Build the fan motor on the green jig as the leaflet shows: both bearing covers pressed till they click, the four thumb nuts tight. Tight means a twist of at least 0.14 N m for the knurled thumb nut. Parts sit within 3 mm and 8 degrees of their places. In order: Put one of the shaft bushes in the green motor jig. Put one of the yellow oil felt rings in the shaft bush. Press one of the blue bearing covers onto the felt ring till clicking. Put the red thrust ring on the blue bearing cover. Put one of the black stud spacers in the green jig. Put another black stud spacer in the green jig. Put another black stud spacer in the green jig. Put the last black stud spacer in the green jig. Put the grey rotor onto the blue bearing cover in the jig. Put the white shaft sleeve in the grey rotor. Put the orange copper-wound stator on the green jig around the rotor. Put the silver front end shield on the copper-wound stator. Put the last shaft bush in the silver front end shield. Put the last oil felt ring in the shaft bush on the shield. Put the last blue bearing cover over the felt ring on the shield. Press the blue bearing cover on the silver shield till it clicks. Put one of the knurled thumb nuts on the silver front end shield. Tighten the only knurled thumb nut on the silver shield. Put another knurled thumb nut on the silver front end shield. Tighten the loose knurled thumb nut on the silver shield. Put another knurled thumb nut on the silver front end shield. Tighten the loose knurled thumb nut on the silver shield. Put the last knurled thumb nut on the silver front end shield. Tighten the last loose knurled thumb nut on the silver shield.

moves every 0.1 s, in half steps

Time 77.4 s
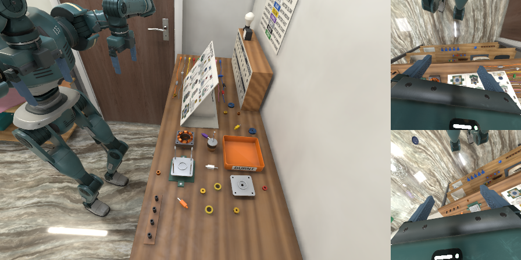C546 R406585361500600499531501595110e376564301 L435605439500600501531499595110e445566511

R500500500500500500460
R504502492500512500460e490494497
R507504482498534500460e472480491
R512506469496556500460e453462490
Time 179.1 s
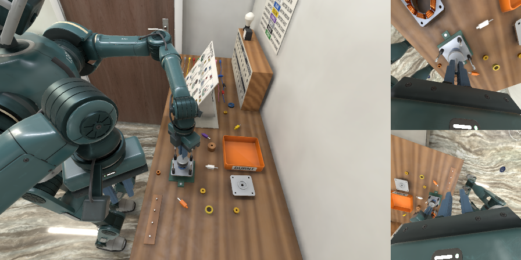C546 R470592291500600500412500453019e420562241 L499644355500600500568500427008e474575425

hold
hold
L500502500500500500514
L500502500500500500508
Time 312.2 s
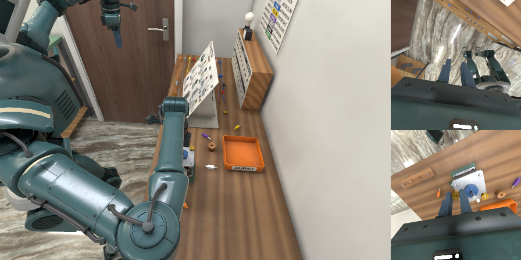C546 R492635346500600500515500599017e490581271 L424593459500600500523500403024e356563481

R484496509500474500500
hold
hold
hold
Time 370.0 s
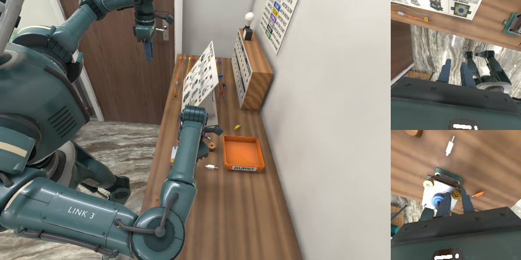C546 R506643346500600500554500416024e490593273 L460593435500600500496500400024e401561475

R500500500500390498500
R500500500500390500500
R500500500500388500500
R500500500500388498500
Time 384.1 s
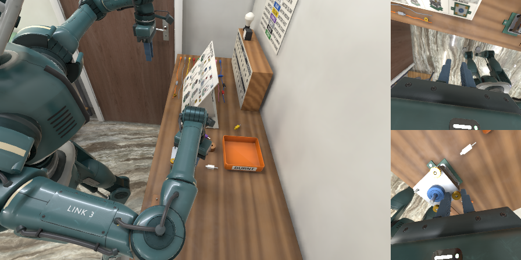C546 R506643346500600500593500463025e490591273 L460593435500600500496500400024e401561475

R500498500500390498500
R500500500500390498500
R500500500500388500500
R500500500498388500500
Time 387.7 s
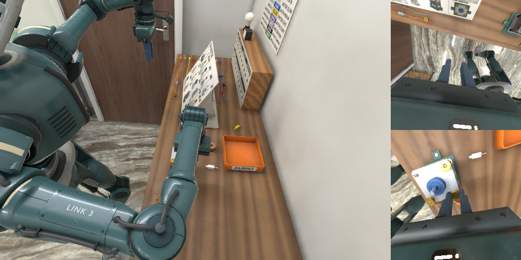C546 R506643346500600499598500479017e491589273 L460593435500600500496500400024e401561475

R498500504502610500500
R500500504502612500500
R500500504502612500500
R500500504502610500500
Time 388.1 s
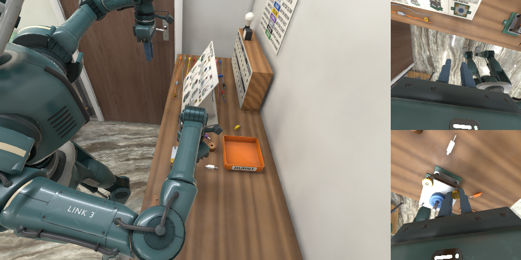C546 R506643346500600499551499414017e490592273 L460593435500600500496500400024e401561475

R500500504502610500500
R500500504502612500500
R500500502502612500500
R500500502502612500500
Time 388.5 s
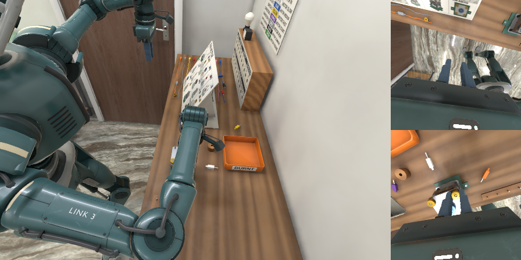C546 R506643346500600499472499404017e490594273 L460593435500600500496500400024e401561475

R500500502502610500500
R500500502502610500500
R500500502502612500500
R500500502502612500500e498506500
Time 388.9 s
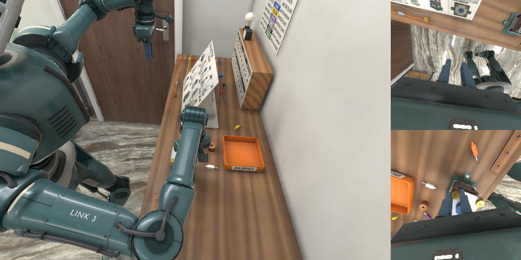C546 R506643346500600500411500455017e489597274 L460593435500600500496500400024e401561475

R500500502502604500500
R500500502500564500500
R498500500500524500500
hold
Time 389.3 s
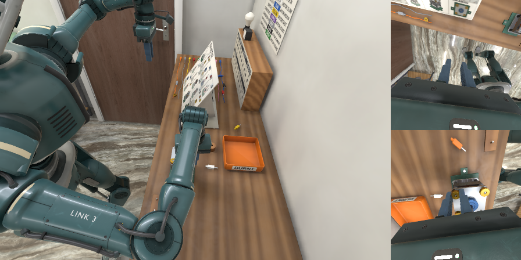C546 R506643346500600500400500493017e489598274 L460593435500600500496500400024e401561475

hold
R498500500500488500514
R498500502500470500507
R500500500500438500500
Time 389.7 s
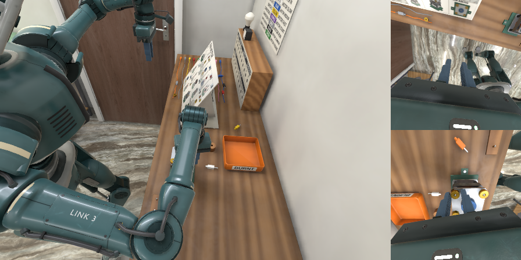C546 R506643347500600500403500478024e489597274 L460593435500600500496500400024e401561475

R502500500500410500500
R502500498500396498500
R500500500500392498500
R500500500500392500500
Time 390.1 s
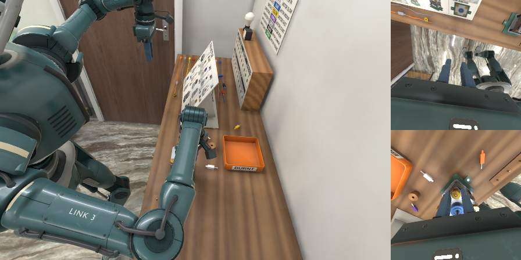C546 R506643346500600500445500416024e490595273 L460593435500600500496500400024e401561475

R500500500500392500500
R500500498500392500500
R500500500500392498500
R500500500500392498500
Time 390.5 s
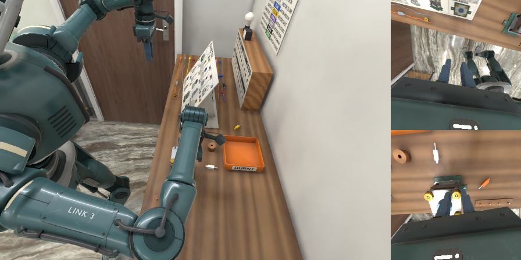C546 R506643346500600500521500402024e490593273 L460593435500600500496500400024e401561475

R500500500500392500500
R500500500500392500500
R500500500500392500500
R500500500500392498500
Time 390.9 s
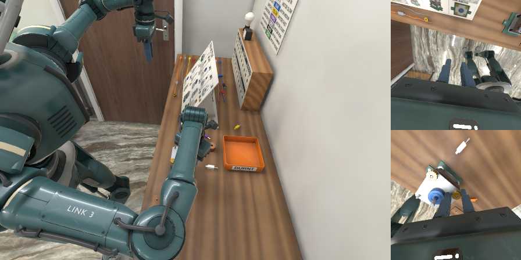C546 R506644346500600500585500447024e490591273 L460593435500600500496500400024e401561475

R502500500500392498500
R500500500500392500500
R500500500500392500500
R500500500500392498500
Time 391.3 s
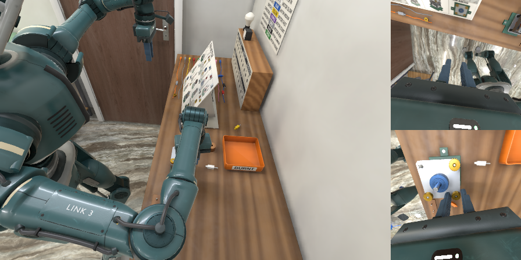C546 R506644346500600500597500524024e491589273 L460593435500600500496500400024e401561475

R500500500500392498500
R500500500498392500500
R500500500498392500500
R500500500500392500500
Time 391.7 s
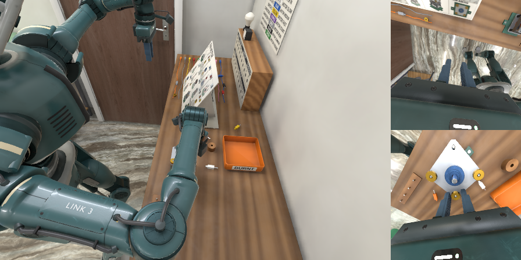C546 R506644346500600500559500581024e491588273 L460593435500600500496500400024e401561475

R500500500500392500500
R500500500500392500500
R500500500500392498500
R500500500500392498500
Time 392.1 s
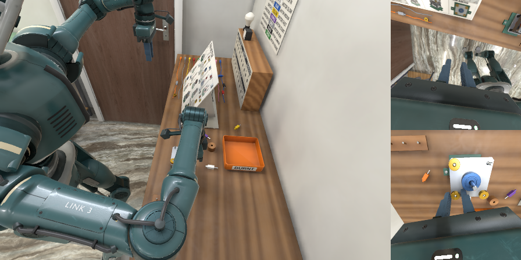C546 R506644346500600500474500596024e491587273 L460593435500600500496500400024e401561475

R500500500500400500500
R500500500500436500500
hold
hold
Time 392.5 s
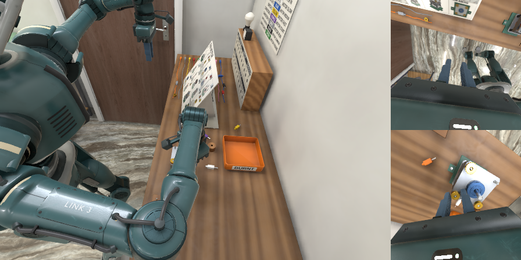C546 R506644346500600500439500580024e491586273 L460593435500600500496500400024e401561475

hold
R500500500500512500483
R500500500500528500500
R498500502500560502500
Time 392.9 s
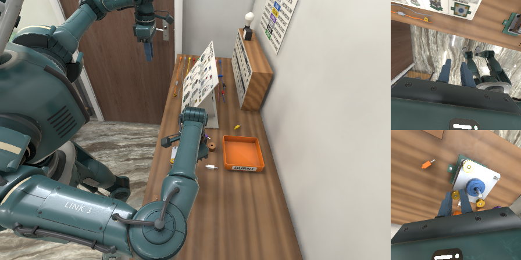C546 R506644346500600500452500588019e491586273 L460593435500600500496500400024e401561475

R498500502500592502500
R498500502500606502500
R498500502500608500500
R498500502500610500500e500500500
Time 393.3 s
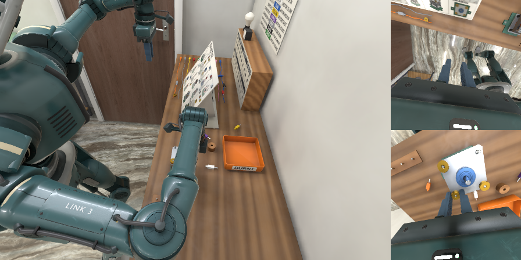C546 R506644346500600500527500596018e491587273 L460593435500600500496500400024e401561475

R498500502502610500500
R498500502502608502500
R498500502502608502500
R498500502502610500500
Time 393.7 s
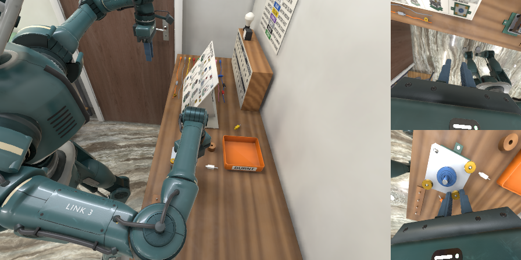C546 R506644346500600500588500548018e491588273 L460593435500600500496500400024e401561475

R498500502500610500500
R498500502500610500500
R498500502502610500500
R498500502502608500500
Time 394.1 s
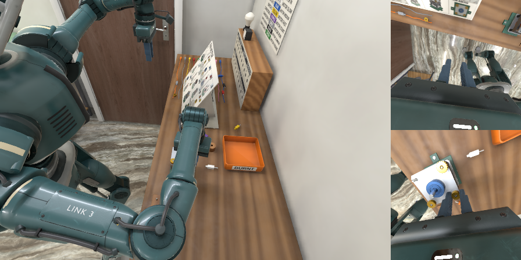C546 R506644346500600500595500469018e491590273 L460593435500600500496500400024e401561475

R498500502502608500500
R498500502502610502500
R498500502502610502500e500502502
R498500502502610502500
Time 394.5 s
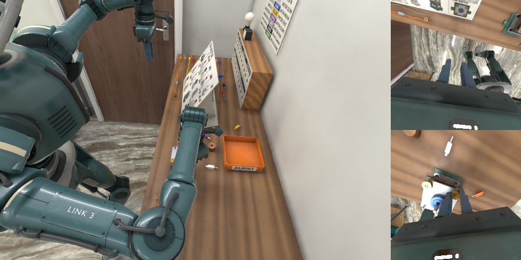C546 R506644346500600500545500411019e490592273 L460593435500600500496500400024e401561475

R498500502500610502500
R498500502500610502500
R500500502500602500500
R500500502500566500500
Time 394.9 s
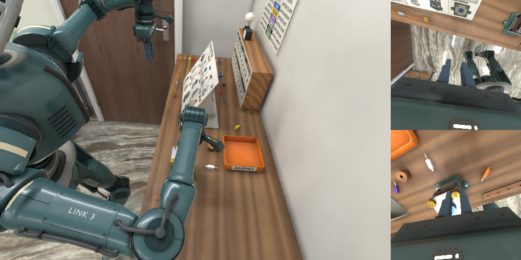C546 R506644346500600499473499404018e490594273 L460593435500600500496500400024e401561475

hold
R500500502502506500500
hold
R500500502502508500500
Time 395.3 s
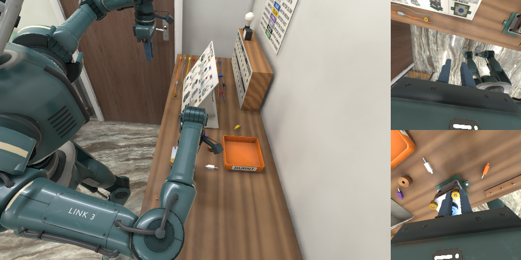C546 R506644346500600500468500405018e490594273 L460593435500600500496500400024e401561475

R500500502502532500500
R500500502500556500500
R500500502500570500500
R500500502500568500500
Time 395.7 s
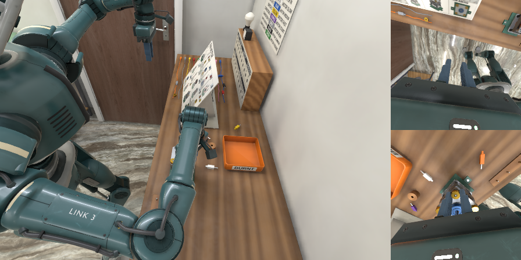C546 R506644346500600500433500426019e490595273 L460593435500600500496500400024e401561475

R502500500500544500500
R502500500
hold
hold
R502500500500500500515
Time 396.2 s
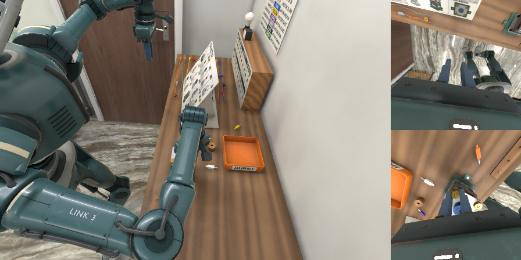C546 R506644346500600500424500435018e490596274 L460593435500600500496500400024e401561475

R502500500500500500508
hold
hold
hold
hold
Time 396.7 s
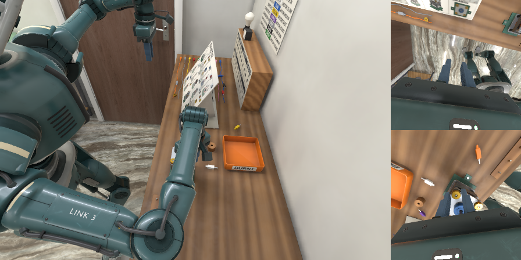C546 R506644346500600500424500435026e490596274 L460593435500600500496500400024e401561475

R498472500 L507522516500494500511
R498442496 L516548531500488500500
R497418482 L522570547500480500500
R494410462500500500500e500446464 L525582555500476500500
